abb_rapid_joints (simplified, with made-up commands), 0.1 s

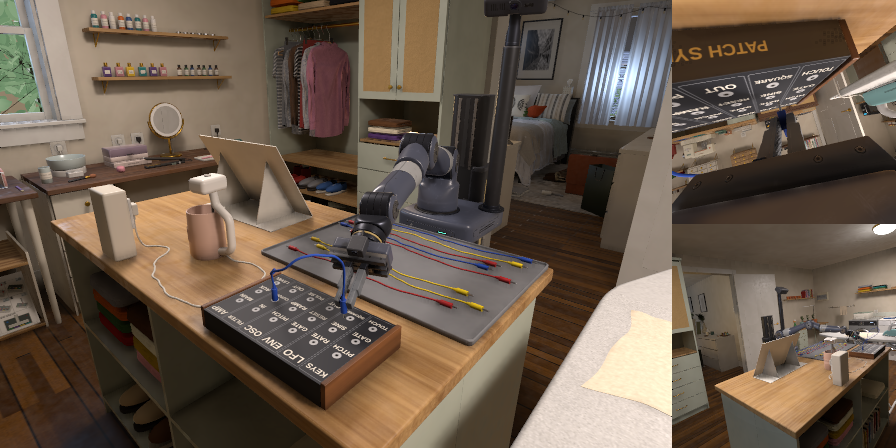R joints -18 79 16 4 24 -3, 894 278 94, 82 29 -49, -33 94 1, 11. Torso joints 459. Base. Camera 1377 697 470, -69 -63 -34, -67 74 -1
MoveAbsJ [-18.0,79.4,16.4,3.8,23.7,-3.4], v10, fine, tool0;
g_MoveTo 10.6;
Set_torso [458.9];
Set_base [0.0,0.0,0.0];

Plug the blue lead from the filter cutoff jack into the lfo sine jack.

MoveAbsJ [-17.0,84.4,10.4,7.5,19.6,-7.3], v300, fine, tool0;
g_MoveTo 0.2;
